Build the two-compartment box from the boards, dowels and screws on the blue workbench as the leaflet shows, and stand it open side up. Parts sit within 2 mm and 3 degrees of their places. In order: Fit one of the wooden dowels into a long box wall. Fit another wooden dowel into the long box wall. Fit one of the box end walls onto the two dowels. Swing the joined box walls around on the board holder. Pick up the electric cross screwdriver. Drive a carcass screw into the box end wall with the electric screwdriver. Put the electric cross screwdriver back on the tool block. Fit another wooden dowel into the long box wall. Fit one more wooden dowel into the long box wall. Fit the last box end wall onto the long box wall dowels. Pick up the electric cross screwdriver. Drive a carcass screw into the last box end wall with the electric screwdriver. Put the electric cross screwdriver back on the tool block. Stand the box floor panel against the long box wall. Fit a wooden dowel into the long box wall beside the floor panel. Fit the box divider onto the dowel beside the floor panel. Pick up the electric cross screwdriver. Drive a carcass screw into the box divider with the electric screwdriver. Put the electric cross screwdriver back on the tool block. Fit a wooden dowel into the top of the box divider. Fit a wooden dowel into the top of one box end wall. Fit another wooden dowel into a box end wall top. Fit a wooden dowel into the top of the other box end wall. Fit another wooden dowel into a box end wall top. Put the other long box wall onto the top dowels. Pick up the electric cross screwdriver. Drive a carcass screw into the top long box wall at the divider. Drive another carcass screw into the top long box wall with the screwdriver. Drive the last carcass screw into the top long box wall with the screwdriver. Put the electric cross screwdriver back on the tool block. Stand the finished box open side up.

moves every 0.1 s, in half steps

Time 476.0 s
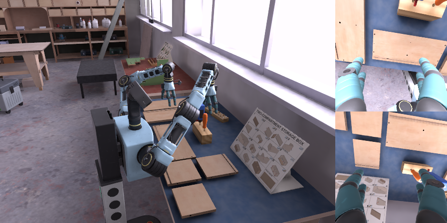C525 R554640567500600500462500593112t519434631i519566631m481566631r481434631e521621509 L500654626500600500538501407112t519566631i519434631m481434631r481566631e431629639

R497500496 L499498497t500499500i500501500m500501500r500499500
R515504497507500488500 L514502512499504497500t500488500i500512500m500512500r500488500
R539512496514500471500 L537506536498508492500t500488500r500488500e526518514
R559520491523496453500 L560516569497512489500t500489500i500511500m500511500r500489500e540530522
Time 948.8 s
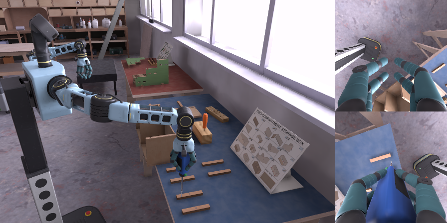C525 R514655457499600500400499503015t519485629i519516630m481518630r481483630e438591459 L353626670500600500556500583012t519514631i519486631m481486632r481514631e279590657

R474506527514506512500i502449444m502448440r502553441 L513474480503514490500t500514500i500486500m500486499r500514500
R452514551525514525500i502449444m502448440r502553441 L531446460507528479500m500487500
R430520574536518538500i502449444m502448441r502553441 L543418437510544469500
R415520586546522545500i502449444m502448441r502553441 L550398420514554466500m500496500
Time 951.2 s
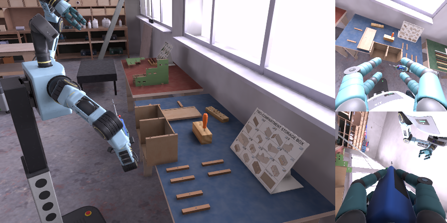C525 R433652538470442576482425436015t519485629i519516630m481518630r481483630e440614466 L391527578569572511536479409040t519528631i519472631m481472631r481528631e332533630

R445478577570526506500i502449445m502449442r502553441e500598584 L543420459544522494500
R449472581569530503500i502449445m502449442r502553441e488598585 L527442471534514496500
R452466588566532504500i502449445m502449442r502553441e472598580 L513466484521508495500
R454460593564536503500i502449445m502449442r502553441e457598579
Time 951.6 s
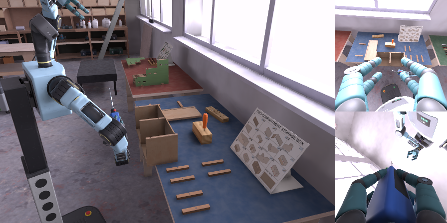C525 R426647551482416551472455415015t519485629i519516630m481518630r481483630e439630481 L397516572571568518526499404040t519528631i519472631m481472631r481528631e335528616

R455452599563538505500i502449445m502449442r502553441e440598581
R456444601561540506500i502449445m502449442r502553441e428594586
R458436598556540510500i502449445m502449442r502553441e422584589 L497498501501500498500
R458434589551536512500i502449445m502449442r502553441e422570592
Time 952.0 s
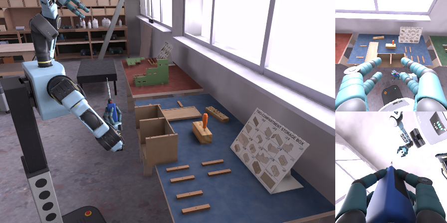C525 R419639566493402520453486413015t519485629i519516630m481518630r481483630e428646495 L398516572572567519526500403040t519528631i519472631m481472631r481528631e335528615

R465442572540530510500i502449445m502449442r502553441e434550580
R473454554527522508500i502449445m502449442r502553441e451532565
R483472532i502449445m502449442r502553441
R491486513505504503500i502449445m502449442r502553441 L496500498
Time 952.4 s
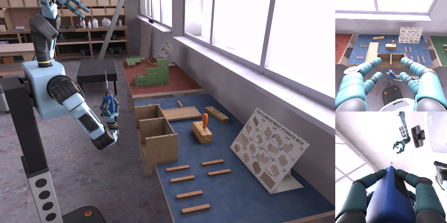C525 R415631576500400501442499419015t519485629i519516630m481518630r481483630e419653507 L398515572572567519526500403040t519528631i519472631m481472631r481528631e335528615

Ri502449445m502449442r502553441
Ri502449445m502449442r502553441
R498496499i502449445m502449442r502553441
Ri502449445m502449442r502553441
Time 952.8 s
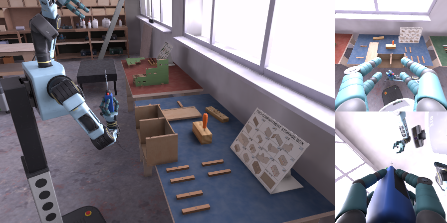C525 R415631576500400501441499419015t519485629i519516630m481518630r481483630e419653507 L398516572572567519526500403040t519528631i519472631m481472631r481528631e335528615

Ri502449445m502449442r502553441
Ri502449445m502449442r502553441
Ri502449445m502449442r502553441 L493500501
Ri502449445m502449442r502553441
Ri502449445m502449442r502553441
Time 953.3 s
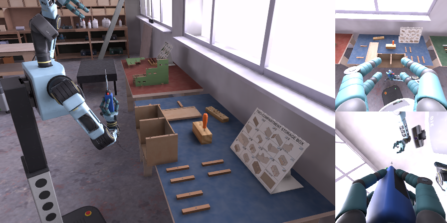C525 R415631576500400501442499419015t519485629i519516630m481518630r481483630e419653507 L397516572572567519526500403040t519528631i519472631m481472631r481528631e335528615

Ri502449445m502449442r502553441
Ri502449445m502449442r502553441
Ri502449445m502449442r502553441
Ri502449445m502449442r502553441 L496498498
R496500498i502449445m502449442r502553441 L496500498
R496506498i502449445m502449442r502553440e502506501 L496506498e498506499
R496514498i502449445m502449442r502553440e502516501 L496516498e500516500
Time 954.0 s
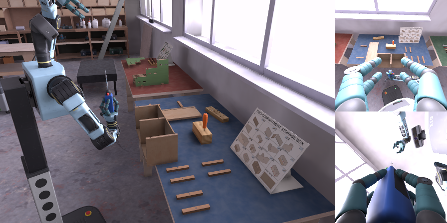C525 R415631576500400501442499419015t519485629i519516630m481518630r481483630e419653507 L397516572572567519526500403040t519528631i519472631m481472631r481528631e335528616

R497524501i502449445m502449442r502553440e502528501 L496526500e500528500
R497534501i502449445m502449442r502553440e500540500 L496538500e500540500
R498546499i502449445m502449442r502553440e500548500 L498548499e500548500
R498556499i502449445m502449442r502553440e499554502 L498558499e500554504
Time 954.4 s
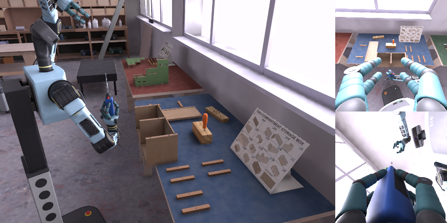C525 R414637576500400501442499419015t519485629i519516630m481518630r481483630e419659507 L397522572572567519526500403040t519528631i519472631m481472631r481528631e335534616

R498564499i502449445m502449442r502553440e497556505 L496566498e501558510
R498560499i502449445m502449442r502553440e498556504 L496562498e501558507
R498558499i502449445m502449442r502553440e498556504 L496560500e502556505
R496554498i502449445m502449442r502553440e499554502 L496556500e501556503
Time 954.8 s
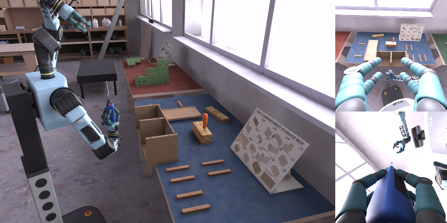C525 R415647576500400501442499419015t519485629i519516630m481518630r481483630e418668508 L397532572572567519526500403040t519528631i519472631m481472631r481528631e335543617

R496550498i502449445m502449442r502553440e500554500 L496552498e500554500
R496550498i502449445m502449442r502553440e500554500 L496552498e500554500
R498548499i502449445m502449442r502553440e502554501 L496550498e501554498
R498552499i502449445m502449442r502553440e502554501 L496554498e502556501
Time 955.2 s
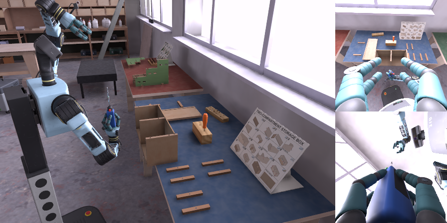C525 R415657576500400501442499419015t519485629i519516630m481518630r481483630e418677508 L397542572572567519526500403040t519528631i519472631m481472631r481528631e335552617

R497550501i502449445m502449442r502553440e502554501 L496552498e501556498
R497554501i502449445m502449442r502553440e500556500 L496556498e500556500
R498552499i502449445m502449442r502553440e500556500 L496554498e500556500
R498554499i502449445m502449442r502553440e500556500 L496556500e501556503
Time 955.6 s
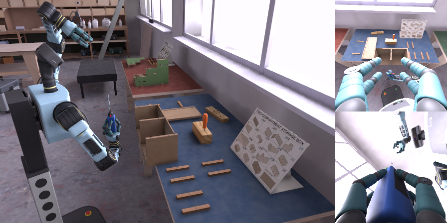C525 R415665576500400501442499419015t519485629i519516630m481518630r481483630e418686508 L397550572572567519526500403040t519528631i519472631m481472631r481528631e335561617

R498552499i502449445m502449442r502553440e500554500 L496554500e500556500
R498554499i502449445m502449442r502553440e500556500 L497556501e501556503
R498552499i502449445m502449442r502553440e500554500 L498554499e500556500
R498550499i502449445m502449442r502553440e503554499 L496552498e501554498
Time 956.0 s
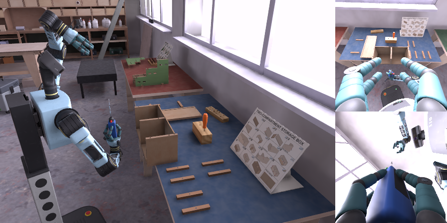C525 R415675576500400501442499419015t519485629i519516630m481518630r481483630e418695508 L397560573572567519526500403040t519528631i519472631m481472631r481528631e335570617

R498550499i502449445m502449442r502552440e502554501 L496552498e501554498
R498550499i502449445m502449442r502552440e502554501 L496554498e500554500
R496552498i502449445m502449442r502552440e500554500 L496554498e502554501
R496552500i502449445m502449442r502552440e500554500 L496554498e502554501
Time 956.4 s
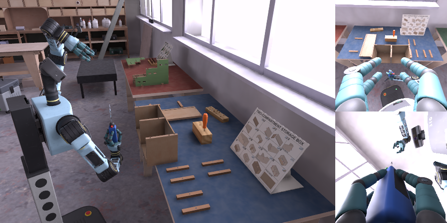C525 R415684576500400501442499419015t519485629i519516630m481518630r481483630e418704508 L397569572572567519526500403040t519528631i519472631m481472631r481528631e335579617

R497550501i502449445m502449442r502552440e500554500 L496552498e501554498
R498550499i502449445m502449442r502552440e500554500 L498552499e500554500
R498550499i502449445m502449442r502552440e500554500 L498552499e500554500
R498550499i502449445m502449442r502552440e500554500 L498552499e500554500
